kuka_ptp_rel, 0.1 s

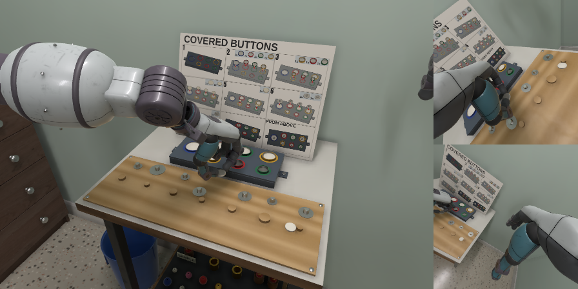R joints 32 119 22 112 -77 62 -146, 663 -413 325, 0 0 -100, 100 0 0, 119, tips 21 -14 152, 30 130 154, 6 130 155. L joints 134 28 -98 102 66 -59 54, 792 -83 50, 1 0 -100, -88 48 -1, 6, tips 24 -37 134, 27 -73 136, 9 -55 82. Torso joints 276. Camera 283 -259 486, 78 28 -55, 34 -94 -1

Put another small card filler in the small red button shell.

L: PTP_REL {A1 -0.52, A2 -0.49, A3 0.44, A4 -3.07, A5 4.03, A6 2.22, A7 -7.81}
L: GRIP(0.0)
